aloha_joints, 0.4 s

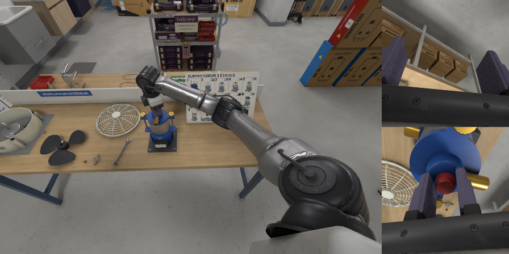R joints 49 46 -32 76 -124 105 135, 582 -455 254, 0 0 -100, -83 55 0, 28. L joints 125 30 -109 76 -60 96 9, 580 193 589, 1 -2 -100, -56 -83 1, 94. Torso joints 461. Base. Head -62 52. Camera 195 -66 803, 29 -54 -79, -88 -47 0
[2.187, 0.521, -1.908, 1.325, -1.051, 1.668, 0.157, 1.00, 0.855, 0.797, -0.564, 1.320, -2.163, 1.833, 2.348, 0.30, 0.461, 0.000, 0.000, 0.000, -1.086, 0.912]

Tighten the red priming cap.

[2.187, 0.520, -1.908, 1.325, -1.051, 1.667, 0.157, 1.00, 0.879, 0.813, -0.590, 1.325, -2.136, 1.836, 2.360, 0.37, 0.461, 0.000, 0.000, 0.000, -1.086, 0.912]
